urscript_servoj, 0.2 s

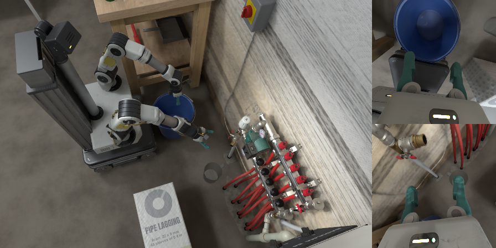R joints 53 16 37 129 48 -17 -36, 489 -338 471, 67 -32 -66, -56 -81 -17, 72. L joints -32 20 0 106 0 53 31, 400 -29 461, 0 0 -100, 0 -100 0, 72. Torso joints 122. Camera 174 -757 1705, 17 40 -90, 95 -31 4
servoj([0.9285, 0.2849, 0.6496, 2.2541, 0.8409, -0.2998, -0.6217]) # right
rq_move(0) # right
servoj([-0.5503, 0.3533, -0.0041, 1.8553, 0.0009, 0.9336, 0.5456]) # left
rq_move(0) # left
set_torso([0.122])

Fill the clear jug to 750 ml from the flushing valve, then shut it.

servoj([0.7527, 0.5262, 0.7107, 2.1513, 0.8512, -0.8393, -0.5061]) # right
